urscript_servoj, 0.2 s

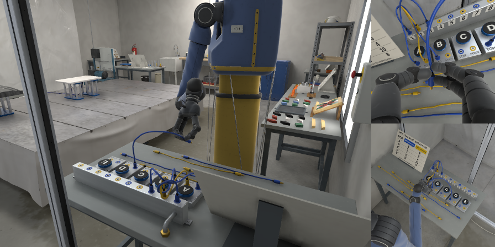R joints -3 15 -13 125 20 -83 127, 690 -267 182, 60 -9 -79, -53 -79 -32, 1, tips 0 -15 159, 15 5 161, -15 12 159. Torso joints 925. Base. Camera 1641 -108 605, -93 -15 -34, -16 99 0
servoj([-0.0557, 0.2607, -0.2224, 2.1739, 0.3495, -1.4495, 2.2177])
rq_move(253)
set_thumb([0.000, -0.015, 0.159])
set_index([0.015, 0.005, 0.161])
set_middle([-0.015, 0.012, 0.159])
set_torso([0.925])
set_base([0.000, 0.000, 0.0000])

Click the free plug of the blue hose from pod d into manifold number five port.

servoj([-0.1228, 0.1839, -0.0420, 2.1576, 0.0923, -1.2305, 2.2122])
rq_move(255)
set_thumb([0.000, -0.006, 0.154])
set_index([0.015, -0.002, 0.156])
set_middle([-0.015, 0.006, 0.156])
set_base([0.000, 0.000, -0.0002])
